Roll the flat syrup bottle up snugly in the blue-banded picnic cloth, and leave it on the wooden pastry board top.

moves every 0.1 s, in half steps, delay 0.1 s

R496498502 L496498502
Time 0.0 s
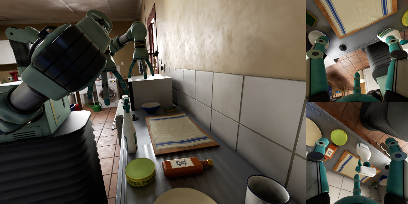C516 R456529379500600500475500597142t500418647i571541647m429541647e463497315 L484519457500600500525500403142t500582647i571459647m429459647e425479492

R498492502 L496494500
R498480502e502484500 L496482500e504486496
R498464500e500466500 L496464500e504468496
R496446500e500450500 L496444502e505450494
R496434500e498440502 L496432502e503444490
R496436502e500442502 L496436502e503446490
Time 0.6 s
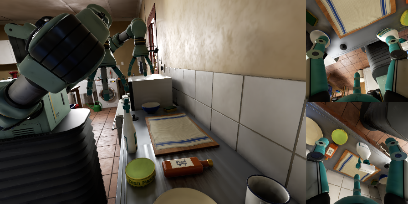C516 R457523379500600500475500597142t500418647i571541647m429541647e463492315 L484514457500600500525500403142t500582647i571459647m429459647e425474491

R496440502e500446502 L498442500e505448492
R496448502e502450502 L498448502e504452496
R498448502e502450500 L498448500e504452496
R498448502e502450500 L496446502e504452496
R496452500e504454500 L496452502e506456501
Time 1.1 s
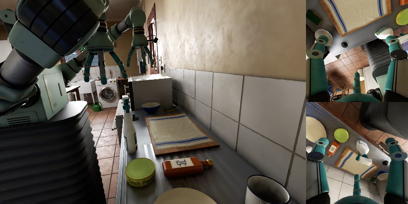C516 R456511379500600500475500597142t500418647i571541647m429541647e463479316 L484501457500600500525500403142t500582647i571459647m429459647e425462491

R496466500e506468501 L496466502e508466505
hold
hold
hold
hold
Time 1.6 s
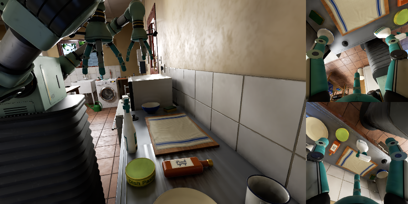C516 R456505379500600500475500597142t500418647i571541647m429541647e464473315 L484495457500600500525500403142t500582647i571459647m429459647e425455492

hold
hold
B503503500
B512511500
B524522499
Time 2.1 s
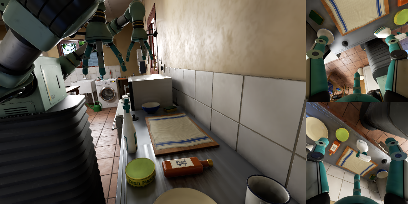C516 R456505379500600500475500597142t500418647i571541647m429541647e464473316 L484495457500600500525500403142t500582647i571459647m429459647e425455492

B533530499
B535532499
B530528499
B519518499
hold
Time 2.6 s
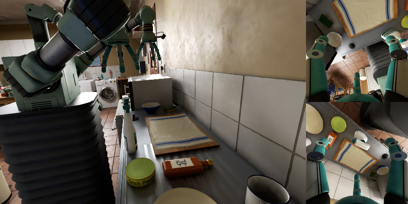C516 R470505399499600499475500597142t500418647i571541647m429541647e475473333 L497496477499600499525500403142t500582647i571459647m429459647e437456509

hold
hold
L497498494
hold
hold
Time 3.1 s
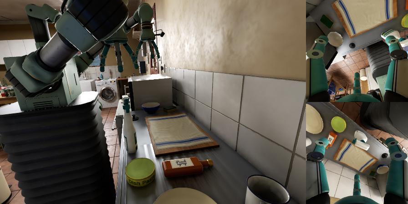C516 R467504395500600501476499597142t500418647i571541647m429541647e475473334 L494493473501600501524501403142t500582647i571459647m429459647e437455511

hold
hold
hold
R489496491
hold
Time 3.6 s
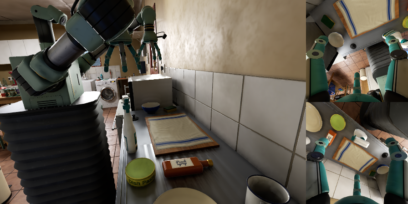C516 R469505399500600500475500597142t500418647i571541647m429541647e476473335 L497495477500600500524500403142t500582647i571459647m429459647e438455511

hold
hold
Re491486493
Re477468486
Re468454481 L492496499
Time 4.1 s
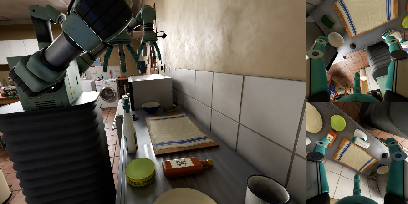C516 R469505398499600500475500597142t500418647i571541647m429541647e475472334 L497495476500600500525500403142t500582647i571459647m429459647e438455511

R492496497e462450480
Re459448484
Re457446488
Re457444490
Re454444493 L498498502
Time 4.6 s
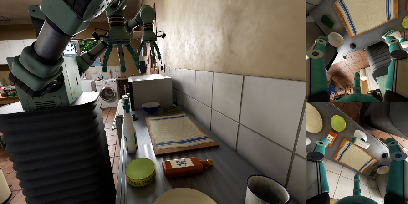C516 R468505398500600500475500597142t500418647i571541647m429541647e467461330 L496495476500600500524500403142t500582647i571459647m429459647e438455511

Re454444497
Re451444503
Re449442507
Re451446511
hold
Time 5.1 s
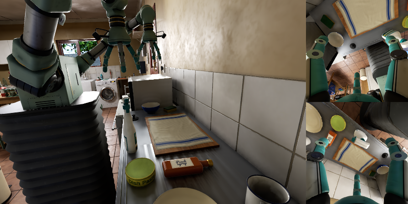C516 R469505398499600500475500597142t500418647i571541647m429541647e456449329 L496495476500600500524500403142t500582647i571459647m429459647e438455511

hold
hold
hold
hold
hold
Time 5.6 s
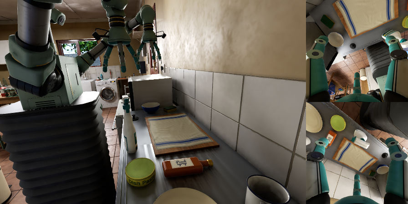C516 R469505398500600500475500597142t500418647i571541647m429541647e452445330 L496495476500600500525500403142t500582647i571459647m429459647e438455511

R531510475500504500500t500505500i496498500m504498500 L511526509494486495500
R569524449500508500500e509528471 L526554517491472491500
R600536428500512500500i496498500m504498500 L540578524487462487500
R608540422500514498500t500503500i497498500m503498500e520548462 L546582523485460486500
R606544422498514498500t500503500i497498500m503498500e530558465 L544582522485460486500
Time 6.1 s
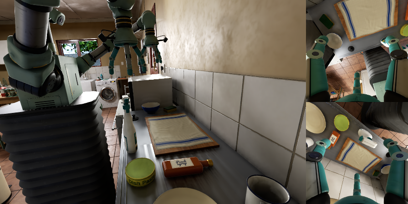C516 R478508391499600501479499598138t500423647i567539647m433539647e453448326 L500502478504600496536495407142t500582647i571459647m429459647e440462516

R600550424498512498500t500503500i497498500m503498500 L542580522485458486500
R594562429498510498500i500500499m500500499 L538580524485458484500
R585576436498510498500t500506502i491495502m509495502e536566481 L540580524485458484500
R576594447t500501500i499500500m501500500e540574484 L540582524485460484500
R565608456498506498500t500506501i491495502m509495502 L542582524485460486500
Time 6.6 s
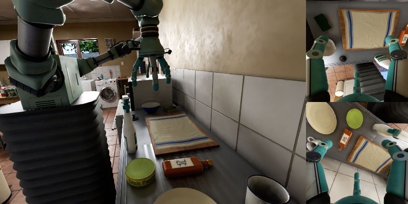C516 R501521375500600500488500599128t500428647i562536647m438536647e458461318 L511521482517598489562481424142t500582647i571459647m429459647e442478526

R554618465t500498499i503502499m497502499 L542582522485460486500
R543624472t500498499 L542582522485458486500
R536628478 L542580522485458484500
R532628481e536586500 L540582522485458484500
R532630481e534584503 L540580522485460484500
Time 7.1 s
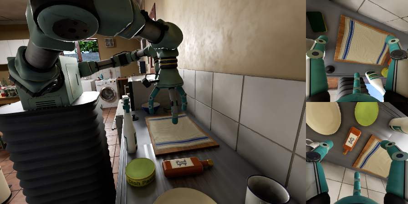C516 R513547367500600500491500600126t500428647i561536647m439536647e466477316 L521539487531594486579466449142t500582647i571459647m429459647e443495531

R530622481 L538578520487462487500
R521586486 L527554515491474491500
L511526509494486495500
hold
hold
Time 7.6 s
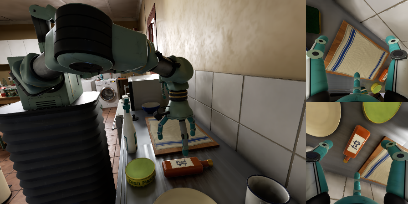C516 R519570364500600499491501600128t500428647i562536647m438536647e470490316 L529553490541590487586457472142t500582647i571459647m429459647e443507533

hold
hold
hold
R498496504
L496496502
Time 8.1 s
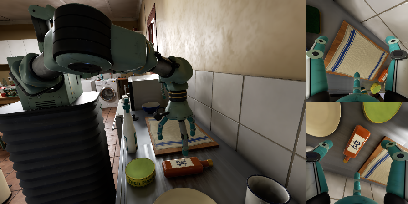C516 R519569364501600500491500600128t500428647i562536647m438536647e470490316 L529553491542590486586456472142t500582647i571459647m429459647e442507533

R496494504
hold
hold
hold
R500532504
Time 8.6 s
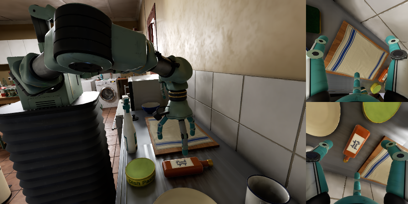C516 R519569364501600500491500600128t500428647i562536647m438536647e470490316 L529553491542590486586456472142t500582647i571459647m429459647e442507533

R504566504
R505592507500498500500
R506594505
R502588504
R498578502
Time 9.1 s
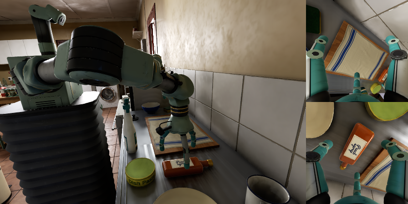C516 R520585365500600500490501599128t500428647i562536647m438536647e473497318 L529553491542590486586456472142t500582647i571459647m429459647e442507533

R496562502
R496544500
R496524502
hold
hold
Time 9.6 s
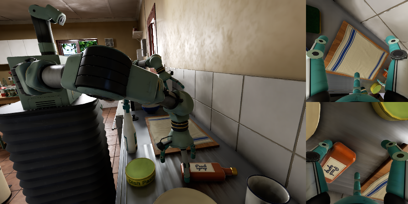C516 R520596365500600500490501599128t500427646i562536647m438536647e475505320 L529553491542590486586456472142t500582647i571459647m429459647e442507533

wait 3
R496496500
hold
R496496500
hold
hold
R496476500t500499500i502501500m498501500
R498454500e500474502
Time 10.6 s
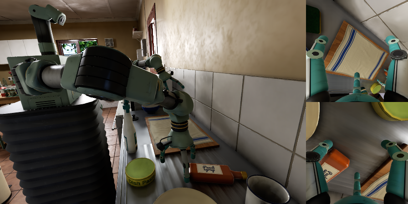C516 R520596365501600500490500599128t500427647i562536647m438536647e475505320 L529553491542590486586456472142t500582647i571459647m429459647e442507533

R504438498500502500500t500499500e500468502
R513438495500506500500e501468506
R536456485500514502500
R561478474500522502500
R578494468500528500500
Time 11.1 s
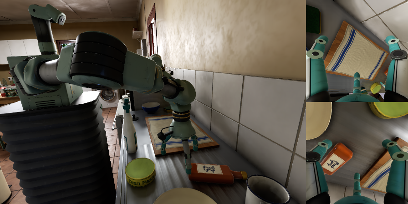C516 R523586364501600500493500600132t500426647i564537647m436537647e474499319 L529553491542590486586456472142t500582647i571459647m429459647e442507533

R582500466500530500500
R578508468500530500500
R569516471500526500500
R546534480500518498500
R521548490
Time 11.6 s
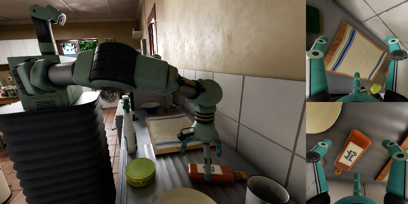C516 R540587357499600500514500599132t500426647i564537647m436537647e480503328 L529553491542590486586456472142t500582647i571459647m429459647e442507533

R504550498
R498540500
R496524500
hold
hold
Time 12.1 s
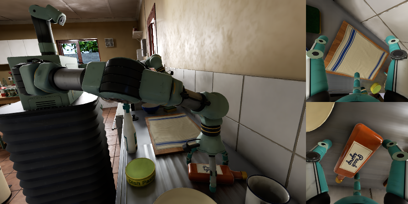C516 R543597355500600500518500598132t500426647i564537647m436537647e482510331 L529553491542590486586456472142t500582647i571459647m429459647e442507533

R496496502
hold
Rt500507500i494496500m506496500
Rt500524504i489493502m511493502
Rt500526504i489494502m511494502
Rt500526502i490494501m510494501
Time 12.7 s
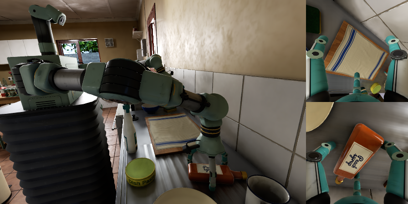C516 R543597355500600500518500598112t500441649i557533648m443533648e482510331 L529553491542590486586456472142t500582647i571459647m429459647e442507533

Rt500518499i492496500m509495500
Rt500514498i494496499m507495499
Rt500518497i494495499m507494499
Rt500523495i494493499m507493499
Rt500528494i495493500
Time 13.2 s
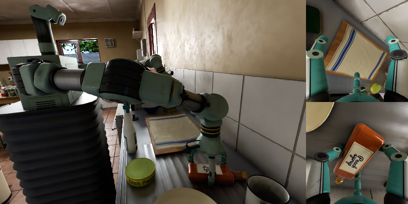C516 R543597355500600500518500598094t500456650i551533647m449532647e482510331 L529553491542590486586456472142t500582647i571459647m429459647e442507533

Rt500528493m506491500
Rt500528492
hold
hold
hold
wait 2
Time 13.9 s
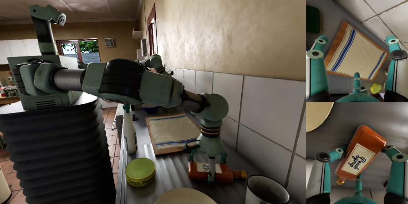C516 R543597355500600500518500598094t500462649i551537647m449537646e482510332 L529553491542590486586456472142t500582647i571459647m429459647e442507533

R496492502
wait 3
R496484502
R496474502
R496458500
R498448500
R496438500
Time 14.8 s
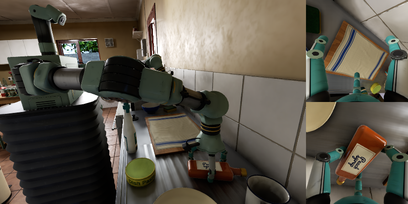C516 R543594355500600500518500598094t500462649i551537647m449537646e481509331 L529553491542590486586456472142t500582647i571459647m429459647e442507533

R496438502
R496454502
R496474504
hold
hold
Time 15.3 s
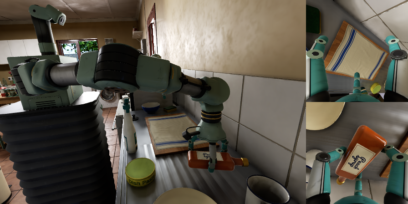C516 R543585355500600500518500598094t500462649i551537647m449537646e480503329 L529553491542590486586456472142t500582647i571459647m429459647e442507533

hold
hold
R486488537500496500500
R477482574500494500500
R469482611500490500500
R466486623498490500500
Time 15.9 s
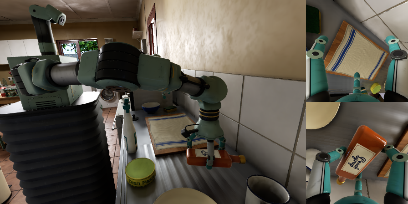C516 R542584360500600501516499599094t500462649i551537647m449537646e481502330 L529553490542590487586456472142t500582647i571459647m429459647e442507533

R463492627500488500500
R463492627500488500500e525494569
R461494625500488500500e523492573
R461492627500488500500
R463494627502490498500
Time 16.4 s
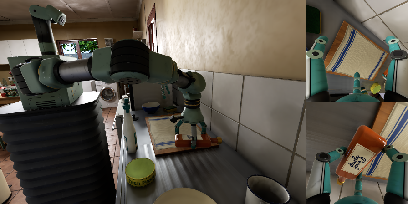C516 R535583387499600500508500600094t500462649i551537647m449537646e485500342 L529553491542590486586456472142t500582647i571459647m429459647e442507533

R463494627502490498500
R463494627502490500500
R461492627500488500500
R461494625500488500500
R463494625500488498500
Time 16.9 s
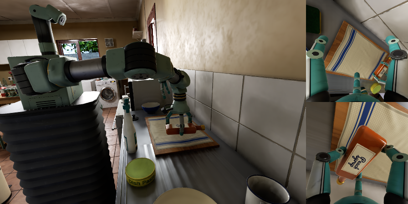C516 R528583415499600500500500600094t500462649i551537647m449537646e489499360 L529553491542590486586456472142t500582647i571459647m429459647e442507533

R463494625500488500500
R463494625500490500500
R464502617500490500500
R469514605502490498500
R477534572
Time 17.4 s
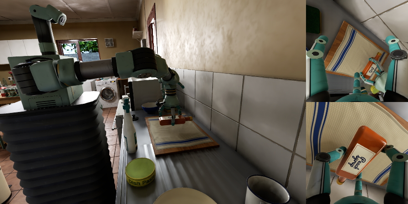C516 R520583442499600500492500600094t500462649i551537647m449537646e489501382 L529553491542590486586456472142t500582647i571459647m429459647e442507533

R486548537
R495548510
R496536498
L498496496
hold
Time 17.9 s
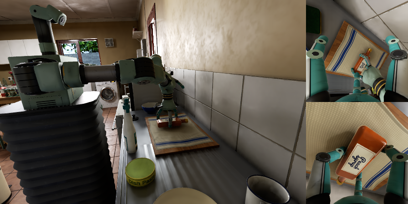C516 R518592452500600500489500599094t500462649i551537647m449537646e487509392 L529553491542590486586456472142t500582647i571459647m429459647e442507533

R496496498
hold
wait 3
R498496496
R499496494
hold
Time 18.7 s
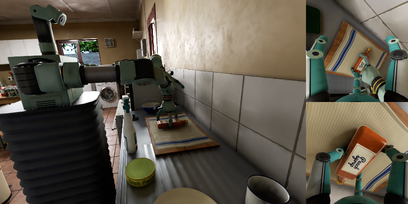C516 R518593452500600501489499599094t500462649i551537647m449537646e487510392 L529553491542590486586456472142t500582647i571459647m429459647e442507533

R497496494
R496496496
hold
hold
Rt500487500i505503501m494503501
Rt500474499i500500502m500500502
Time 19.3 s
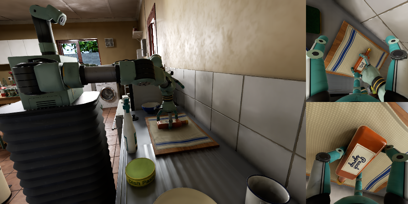C516 R518594451500600501489499599094t500462649i551537647m449537646e488510391 L529553491542590486586456472142t500582647i571459647m429459647e442507533

Ri498499503m502499503
R496498498t500481499i502499502m498500502
Rt500491500i508500500m493500500
Rt500495501i512500499m489501499
Rt500495500i511502498m490501498
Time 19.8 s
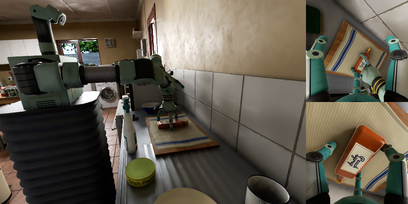C516 R518593451500600501489499599117t500434649i555538649m445538649e488510391 L529553491542590486586456473142t500582647i571459647m429459647e442507533

Rt500494500i509502499m492502499
Rt500493499i507503498m493502499
Rt500494499i506502499m494502499
Rt500493498i503501499m495501499
Rt500493498
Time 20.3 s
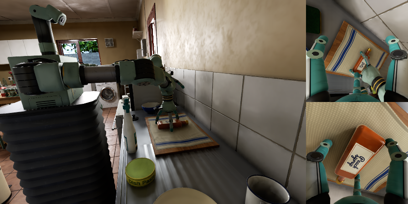C516 R518593451500600501489499599140t500425648i569541647m432540647e488510391 L529553491542590486586456472142t500582647i571459647m429459647e442507533

hold
R498492496t500503500i497498500m504498500 L500500498t500496500i496502500m504502500
R498464498t500513500i490494500m510494500 L508512497t500488500i489506500m511506500
R498432498498498500500i490494500m510494500 L519528496t500488500i490506500m510506500
R493416505498486498500t500509499i491495499m509495499 L525540494t500490500i491506500m509506500
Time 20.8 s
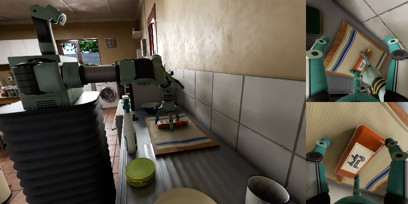C516 R518592451500600501489499599137t500424647i566538647m434538647e488509391 L530554491542590486586456473137t500577647i566462647m434462647e443507533

R486422515497470494500t500506500i491495500m509495500 L527544495t500494500i491506500m509506500
R479450526497452490500t500505500i490494500m510495500 L529544495t500495500i490506500m510505500
R477474534495440485500t500505500i490494500m511494500 L529542495t500495500i490505500m510505500
R474492536493432485500t500506500i490494500m510494500 L529544495t500494500i490505500m510505500
R474498538494430483500t500507500i490494500m510494500 L529544495t500493500i490505500m510506500
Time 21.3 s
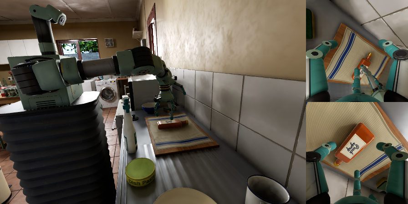C516 R516579455505600499465503594104t500437647i551529647m449529647e487498393 L536563491541590486586456472105t500564647i551471647m449470647e446513527

R474498538494430483500t500508500i490494500m510494500 L529544495t500492500i490506500m510506500
R474500538496430483500t500508500i490494500m510494500 L529542495t500491500i490506500m510506500
R474500538493428485500t500509500i491495500m509495500 L529542495502500498500t500491500i490506500m509506500
R474500536493428485500t500509500i496497500m504497500 L527542495t500491500i495503500m504503500
R474498538493430485500t500511500i496498500m504498500 L525540494t500490500i496502500m504502500
